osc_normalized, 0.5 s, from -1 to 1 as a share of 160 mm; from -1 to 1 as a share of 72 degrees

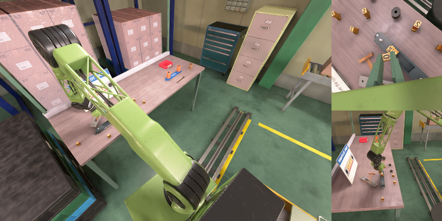R 838 78 80, -7 -48 -87, -92 37 -12, 18. Base. Camera 2 145 886, 53 -42 -73, -62 -78 0

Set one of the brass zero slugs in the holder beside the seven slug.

[-0.063, 0.074, 0.020, -0.095, 0.069, 0.272, 0.81, 0.000, 0.000, 0.000]
